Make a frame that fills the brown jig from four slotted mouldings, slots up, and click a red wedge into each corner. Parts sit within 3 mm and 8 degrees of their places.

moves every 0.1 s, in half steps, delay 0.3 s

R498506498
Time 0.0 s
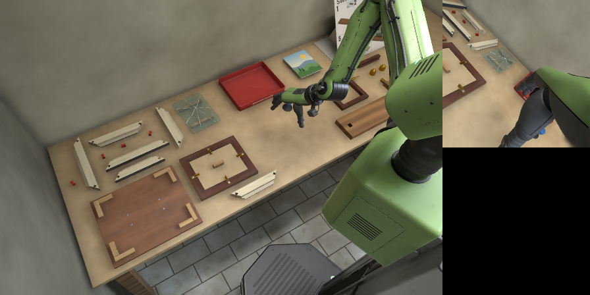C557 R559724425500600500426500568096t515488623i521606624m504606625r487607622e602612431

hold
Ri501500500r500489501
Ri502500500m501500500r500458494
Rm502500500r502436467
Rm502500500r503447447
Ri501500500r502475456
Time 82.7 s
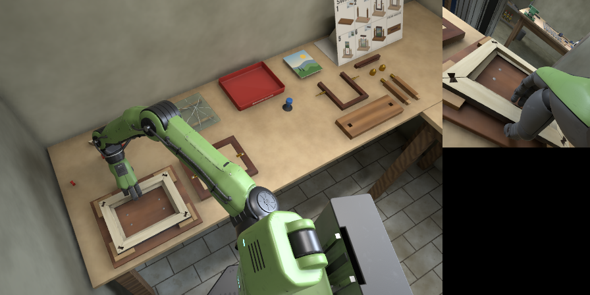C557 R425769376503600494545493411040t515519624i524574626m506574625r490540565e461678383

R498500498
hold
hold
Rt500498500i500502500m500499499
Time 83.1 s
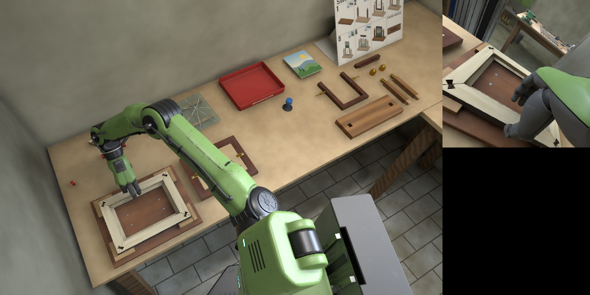C557 R425764376504600491545490411042t515519624i524575626m506576625r490540566e462677383

Rt500491501i498510501m499489495
Rt500481501i495521501m499472476
Rt500474499i494526498m499470463
Rt501477498i494520497m502480458
Ri496510497m502494473
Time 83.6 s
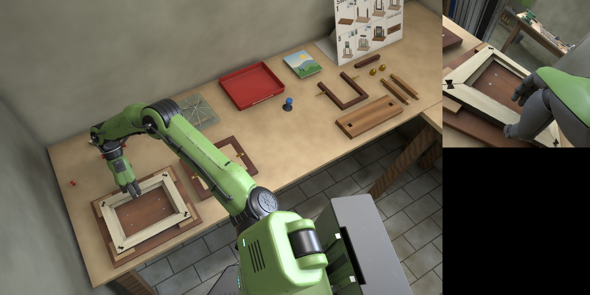C557 R425764376504600491545490411043t515518624i524576626m506575625r490540566e462676383

Rt500494499m500499489
Rm500500495
hold
hold
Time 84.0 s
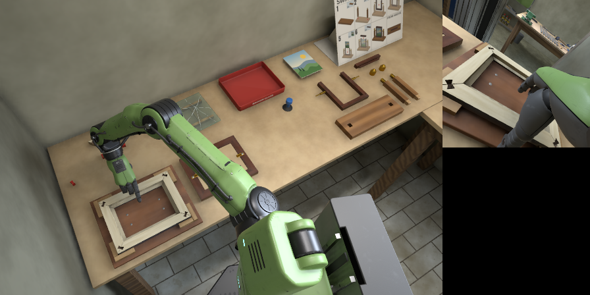C557 R425764376504600491545490411068t515491624i517604624m506543583r490540566e462676383

hold
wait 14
R502494500496498498500t500508502i499489502
R506484501492498499500t500515502i499482502
R512478503486498501500i500484501
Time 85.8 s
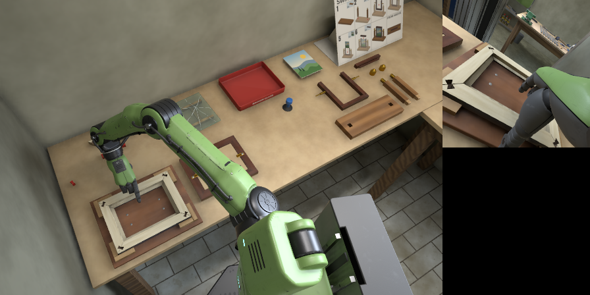C557 R425764376504600491545490411072t515488623i515605624m506543574r490540566e462676383

R518474504480496504500t500510500i500489500
R529470506474496506500i500490500
R535468505470494507500i500488500
R539470505468494507500t500501498i500489500
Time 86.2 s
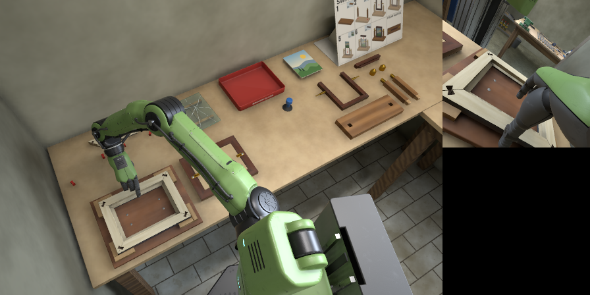C557 R427760376504599484546484413050t515500625i515588626m506543574r490540566e464676385

R541474505466494507500t500508500i500488500
R541478505466494507500t500511500i500494500
R541480505468494505500t500511500i500494500
R542482502468494505500t500510500
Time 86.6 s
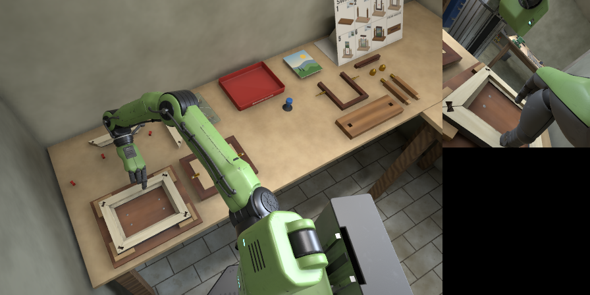C557 R434753377500593462551467420039t515505624i515575626m506543574r490540566e472677393

R540482503468494505500t500510500
R538484503470494507500t500501499i500496499
R534486503472494506500t500506499i501492498m500501498r500500499
R530488501476496504500t500501500i500499500m500501500r501500500
